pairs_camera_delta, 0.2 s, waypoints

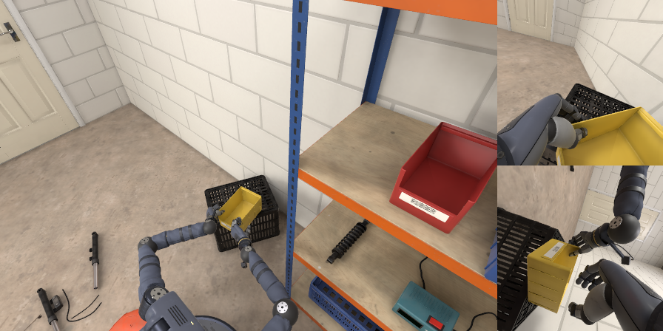R -24 314 1484, 38 -37 85, -91 -28 29, 35, tips 15 21 124, 21 72 126, 4 72 125, -13 73 121, -28 74 110. L -153 260 1639, 60 1 80, 74 37 -56, 0, tips 14 -40 124, 20 -52 125, 4 -52 126, -12 -52 122, -28 -50 109. Camera 1707, -8 -71 -70

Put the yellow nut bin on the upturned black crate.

R: position x=+26 y=+15 z=-25 rotation rx=-0.1 ry=-0.1 rz=+0.0 grip=-1 thumb thumb_x=+0 thumb_y=+0 thumb_z=+0 index index_x=+0 index_y=+0 index_z=+0 middle middle_x=+0 middle_y=+0 middle_z=+0 ring ring_x=+0 ring_y=+0 ring_z=+0 little little_x=+0 little_y=+0 little_z=+0 | L: position x=+4 y=-10 z=+10 rotation rx=-0.6 ry=-4.6 rz=-5.2 thumb thumb_x=+5 thumb_y=-29 thumb_z=-14 index index_x=-1 index_y=+19 index_z=-10 middle middle_x=+0 middle_y=+6 middle_z=-3 ring ring_x=+0 ring_y=+4 ring_z=-1 little little_x=+0 little_y=+0 little_z=-1
